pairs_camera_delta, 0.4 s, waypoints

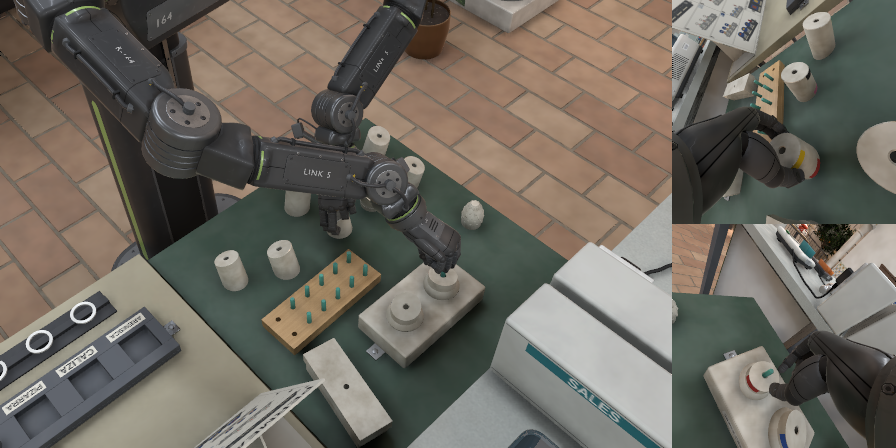R 165 63 1187, 4 64 76, 92 27 -27, 8, tips 13 24 104, 13 54 105, 5 36 61, -9 34 55, -18 33 48. L 0 -15 1324, 16 54 83, 18 -84 51, 41, tips 13 -11 105, 20 -65 106, 5 -65 105, -8 -34 51, -17 -33 46. Base. Camera 1067, 0 -63 -77

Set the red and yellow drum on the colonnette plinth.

R: position x=-100 y=+13 z=-5 rotation rx=+0.3 ry=-1.1 rz=+0.4 grip=+1 thumb thumb_x=+0 thumb_y=+0 thumb_z=+0 index index_x=+0 index_y=-1 index_z=+0 middle middle_x=+0 middle_y=+0 middle_z=+0 ring ring_x=+0 ring_y=+0 ring_z=+1 little little_x=+1 little_y=+0 little_z=+2 | L: position x=+47 y=-4 z=-65 rotation rx=-2.4 ry=-6.5 rz=-5.2 grip=-15 thumb thumb_x=+2 thumb_y=-22 thumb_z=-5 index index_x=-1 index_y=+12 index_z=-2 middle middle_x=+0 middle_y=+11 middle_z=-3 ring ring_x=+0 ring_y=+0 ring_z=-3 little little_x=+0 little_y=+0 little_z=-2 | base forward=+0 left=+0 turn_left=+0.0
